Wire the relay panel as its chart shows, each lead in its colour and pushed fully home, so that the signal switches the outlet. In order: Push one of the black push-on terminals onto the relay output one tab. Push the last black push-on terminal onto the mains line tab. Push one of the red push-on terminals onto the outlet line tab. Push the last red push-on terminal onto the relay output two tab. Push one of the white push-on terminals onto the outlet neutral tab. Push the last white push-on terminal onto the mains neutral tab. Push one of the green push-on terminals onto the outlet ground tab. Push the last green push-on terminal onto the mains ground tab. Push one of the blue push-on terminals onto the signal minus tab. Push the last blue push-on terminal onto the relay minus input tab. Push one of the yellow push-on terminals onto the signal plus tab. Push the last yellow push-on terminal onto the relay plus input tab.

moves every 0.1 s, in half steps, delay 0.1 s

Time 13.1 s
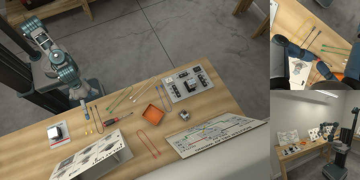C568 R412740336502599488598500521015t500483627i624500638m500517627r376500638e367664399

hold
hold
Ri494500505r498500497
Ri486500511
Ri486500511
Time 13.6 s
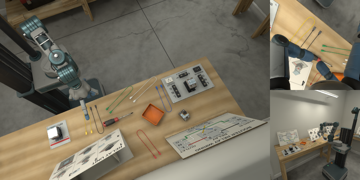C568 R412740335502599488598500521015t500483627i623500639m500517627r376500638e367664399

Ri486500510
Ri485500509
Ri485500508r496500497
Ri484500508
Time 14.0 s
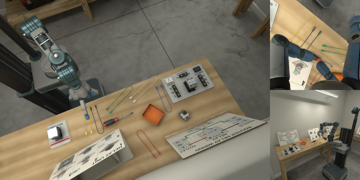C568 R412740335502599488598500521015t500483627i607500651m500517627r378500639e367664399

Ri484500507
Ri484500506
Ri483500505
Ri483500504
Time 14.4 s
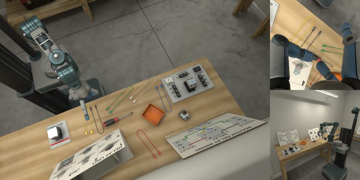C568 R412740335502599488598500521015t500483627i588500660m500517627r374500636e367664399

Ri483500504
Ri483500503
R502504499i483500502
R502514499i483500501
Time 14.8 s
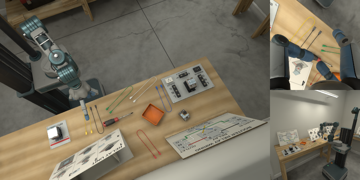C568 R412740335502599488598500521015t500483627i568500665m500517627r374500636e367664399

R504520499i483500500
R504522499i483500499
R506528498i483500499
R508542497500498500500i483500498
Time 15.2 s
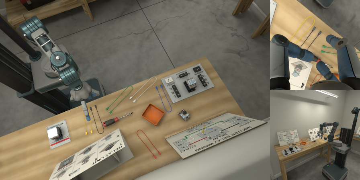C568 R413744335502599488598500521015t500483627i549500666m500517627r374500636e368663398

R511552494i483500497
R511554494i484500496
R509554495i484500495
R508554497499498498500i484500495
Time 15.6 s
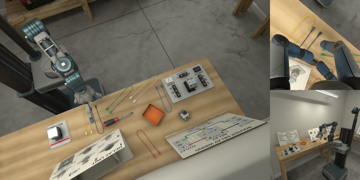C568 R415754334502599489598501522015t500483627i529500663m500517627r374500636e371662393

R505556496i485500494
R505556496i485500493
R504548499i485500492
R503534500i486500492
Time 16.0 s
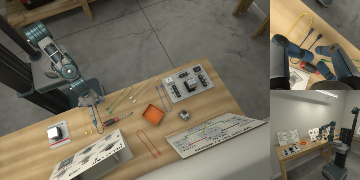C568 R416766333502599488597500523015t500483627i511500657m500517627r374500636e376662387

R502524499i486500491
R502520499i487500491
R500516500i487500490
R500508500i488500489
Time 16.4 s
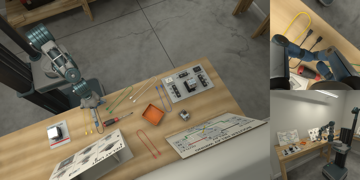C568 R417772333503599488597500523015t500483627i495500647m500517627r374500636e379662384

Ri489500490
R500500500i492500491
Ri494500492
hold
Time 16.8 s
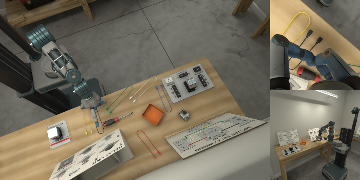C568 R417773333503599488597500523016t500483627i484500637m500517627r374500636e380662383

Ri496500493
Ri496500493
Ri496500493
Ri497500494
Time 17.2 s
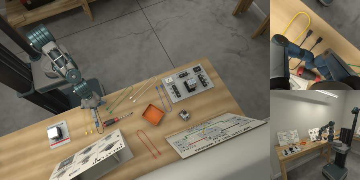C568 R417773333503599488597500523016t500483627i481500631m500518627r374500636e380662383

Ri498500494
R497506502i498500494
R495514507i498500494
R490528510i498500494
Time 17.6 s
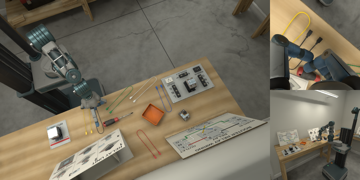C568 R417773333503599488597500523016t500483627i478500624m500518628r374500636e380662383

R487538516i499500494
R487542516i499500495e525502496
R490538513i499500495e536504500
R495532509i500500495e530506496
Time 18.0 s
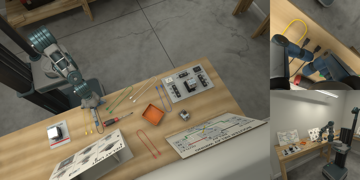C568 R414781335503599488597500523016t500483627i476500617m500517627r374500636e383662381

R495524504i500500495e518506491
R497516500i500500495e512504493
R500510500i500500494e509502495
Ri500500494e506502498
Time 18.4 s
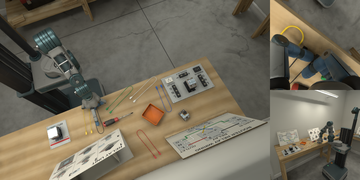C568 R413786337503599488597500523016t500483627i476500612m500517627r374500636e388663380

Ri500500494
Ri500500494
Ri500500494
Ri501500495
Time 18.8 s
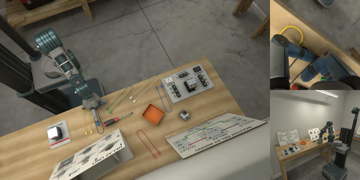C568 R413787337503599488597500523016t500483627i476500604m500517627r374500636e389663380

R500500500i500500498r500500499
Ri500500498
Ri500500498r500500499
Rr499500499
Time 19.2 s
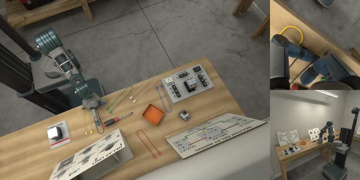C568 R413787337503599488597500523016t500483627i476500600m500517627r377500638e389663380

Rr498500499
Rr498500499
Rr498500499
Rt500503502m500498501r498500498
hold
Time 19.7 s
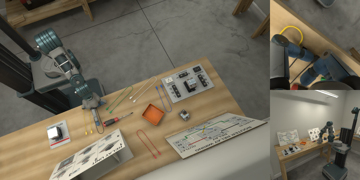C568 R413787337503599488597500523015t500483627i476500599m500517627r375500637e389663379

Rr498500498
Rt500503502m500498501
Rr498500498
Rt500503502m500498501
Rt500503501
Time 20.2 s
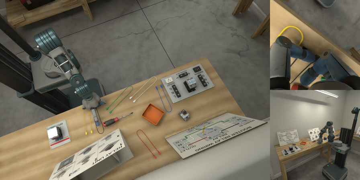C568 R413787337503599488597500523008t500488629i476500599m500515629r373500635e388663380

Rt500503501m500498500r498500498
Rt500503501m500498500
Rt500503501
Rt500503501m500498500r498500498
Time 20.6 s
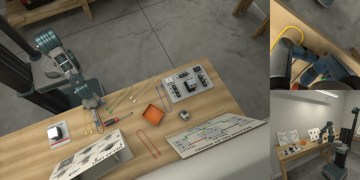C568 R413786337503599488597500523004t500492630i476500599m500514630r371500633e388663380

Rt500503501m500498500
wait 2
Rr501500500
Rm500497499
Rr502500502
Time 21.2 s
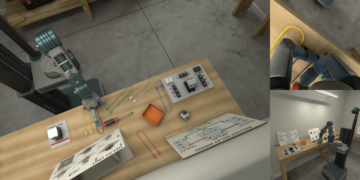C568 R413786336503599488597500523003t500493631i476500599m500515631r369500631e388663380

Rr500500501
R503504500r498500499
R503502500
R503496500e505500509
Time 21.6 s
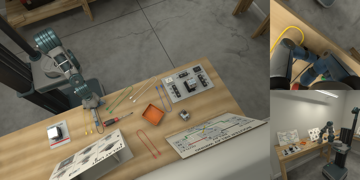C568 R413786337503599488597500523003t500493631i476500599m500514631r373500635e388663380

R503490500e504500518
R501480502r497500497e497498525
R500472500t500501500e494496531
R500470500e494496531
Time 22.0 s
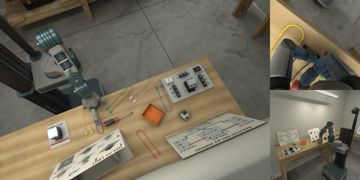C568 R413784337503599488597500523001t500493632i476500599m500513631r373500635e388663383

R501470502r498500498e495498529
R500476500m500499500e496500524
R500484500t500502500e500500516
hold
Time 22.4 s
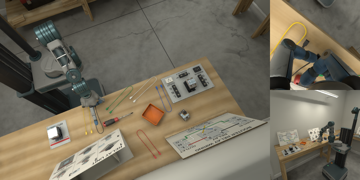C568 R413778337503599488597500523001t500493633i476500599m500513631r370500632e387662390

R500498500
hold
hold
hold
Rt500505502m500497501
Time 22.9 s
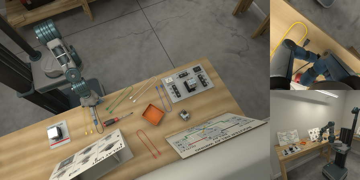C568 R413777337503599488597500523000t500494633i476500599m500514632r370500632e387662391

hold
Rt500505500m500496500
Rm500495498
Rm500495497
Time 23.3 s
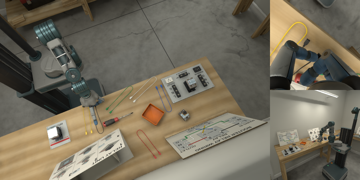C568 R413777337503599488597500523000t500496637i476500599m500514635r370500632e387662391

hold
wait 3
R500488500
R500474500
R500452500
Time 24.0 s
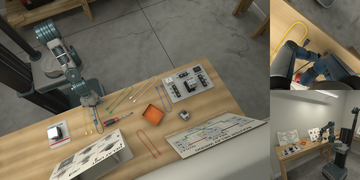C568 R413776337503599488597500523000t500496637i476500599m500514635r370500632e386662391

R503434500
R503422500
R501418502
R500414500
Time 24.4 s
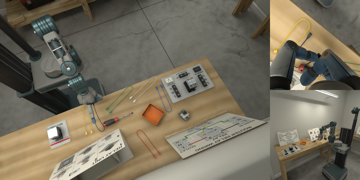C568 R414763337503599488597500523000t500496637i476500599m500514635r370500632e382662399

R502414499
R503412500498498497500
R504408505495498494500
R506402511488500489500
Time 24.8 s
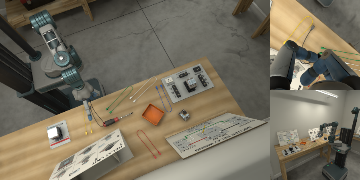C568 R414745337504599487597499524000t500496637i476500599m500514635r370500632e378662407

R508396514485500484500
R510394515482498481500
R510394515482498481500
R514394517479500481500
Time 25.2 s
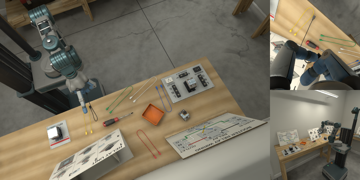C568 R416723339515596476597491525000t500496637i476500599m500514635r370500632e372665418

R519396521479500481500
R527398524477500480500
R533402522477498480500
R541402529475498481500
